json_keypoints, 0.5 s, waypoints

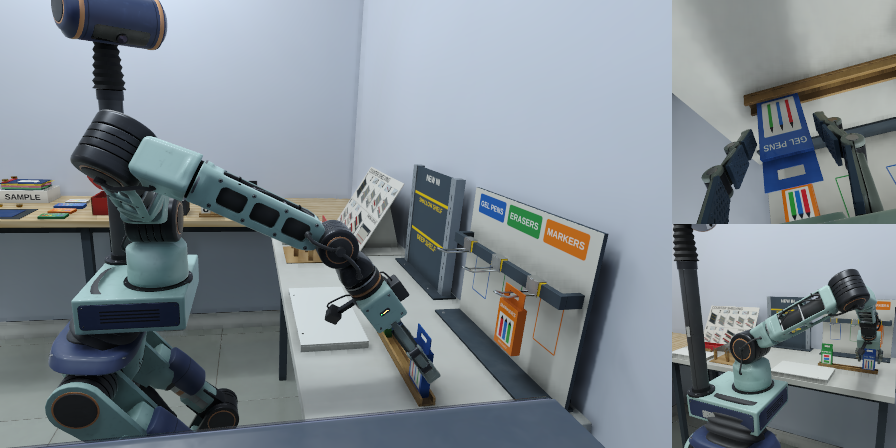R 542 -339 72, 61 0 -79, 0 100 0, 78. Base. Camera 233 -978 505, 20 94 -26, 98 -20 5
{"arm": {"points": [469.0, -339.8, 166.9, 542.1, -388.6, 71.5, 541.9, -290.3, 71.7]}, "base": [0.0, 0.0, 0.000]}

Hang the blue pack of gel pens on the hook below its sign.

{"arm": {"points": [468.5, -340.2, 166.7, 541.4, -378.2, 71.3, 541.4, -301.9, 71.4]}, "base": [0.0, 0.1, 0.000]}
